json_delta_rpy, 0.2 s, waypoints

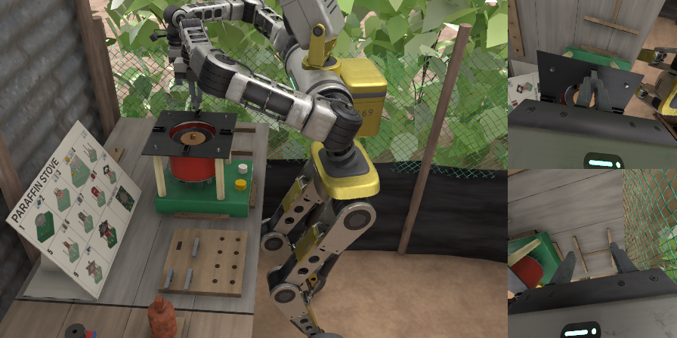R 423 -363 236, 0 0 -100, -20 -98 0, 64. L 375 -139 271, 0 0 -100, -98 19 0, 9. Base. Camera 363 1114 947, -10 -79 -60, -99 13 0

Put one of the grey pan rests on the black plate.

{"left": {"position": {"x": -0.7, "y": 1.4, "z": -6.5}, "rotation": {"roll": -0.2, "pitch": -0.1, "yaw": 0.0}, "grip": 0.06}}
